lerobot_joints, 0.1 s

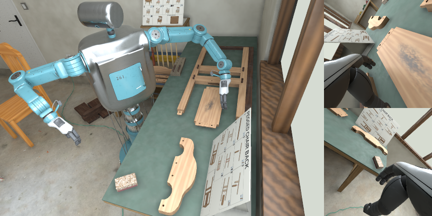R joints 108 121 -111 136 84 -51 -11, 291 -401 167, 0 0 -100, 91 42 0, 64, tips 15 7 124, 21 86 125, 5 86 125. L joints 42 80 -61 89 111 -33 -63, 457 463 57, 16 13 -98, -67 74 -1, 96, tips 16 20 118, 21 -115 116, 4 -117 117. Torso joints 340. Base. Camera 1147 -283 896, -69 32 -65, 51 85 -13
{"right_j1.pos": 108.4, "right_j2.pos": 120.9, "right_j3.pos": -111.4, "right_j4.pos": 136.2, "right_j5.pos": 84.5, "right_j6.pos": -51.0, "right_j7.pos": -10.5, "right_grip.pos": 67, "right_thumb_x.pos": 15.3, "right_thumb_y.pos": 6.8, "right_thumb_z.pos": 123.8, "right_index_x.pos": 21.1, "right_index_y.pos": 86.3, "right_index_z.pos": 125.1, "right_middle_x.pos": 4.6, "right_middle_y.pos": 86.0, "right_middle_z.pos": 124.8, "left_j1.pos": 42.0, "left_j2.pos": 80.0, "left_j3.pos": -60.6, "left_j4.pos": 88.8, "left_j5.pos": 110.8, "left_j6.pos": -33.0, "left_j7.pos": -63.3, "left_grip.pos": 100, "left_thumb_x.pos": 15.5, "left_thumb_y.pos": 19.6, "left_thumb_z.pos": 118.3, "left_index_x.pos": 20.9, "left_index_y.pos": -115.1, "left_index_z.pos": 116.4, "left_middle_x.pos": 4.4, "left_middle_y.pos": -116.5, "left_middle_z.pos": 117.2, "t1.pos": 340.3, "forward.pos": 0.0, "left.pos": 0.0, "turn_left.pos": 0.0}

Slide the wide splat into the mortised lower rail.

{"right_j1.pos": 108.4, "right_j2.pos": 120.8, "right_j3.pos": -111.4, "right_j4.pos": 136.2, "right_j5.pos": 84.4, "right_j6.pos": -51.0, "right_j7.pos": -10.5, "right_grip.pos": 67, "right_thumb_x.pos": 14.7, "right_thumb_y.pos": 6.7, "right_thumb_z.pos": 123.6, "right_index_x.pos": 21.1, "right_index_y.pos": 86.6, "right_index_z.pos": 125.0, "right_middle_x.pos": 4.7, "right_middle_y.pos": 86.6, "right_middle_z.pos": 124.8, "left_j1.pos": 45.9, "left_j2.pos": 76.4, "left_j3.pos": -60.0, "left_j4.pos": 91.5, "left_j5.pos": 103.9, "left_j6.pos": -35.7, "left_j7.pos": -53.4, "left_grip.pos": 100, "left_thumb_x.pos": 15.5, "left_thumb_y.pos": 21.4, "left_thumb_z.pos": 116.7, "left_index_x.pos": 20.8, "left_index_y.pos": -117.2, "left_index_z.pos": 115.9, "left_middle_x.pos": 4.4, "left_middle_y.pos": -118.6, "left_middle_z.pos": 116.2, "t1.pos": 340.2, "forward.pos": 0.0, "left.pos": 0.1, "turn_left.pos": 0.0}
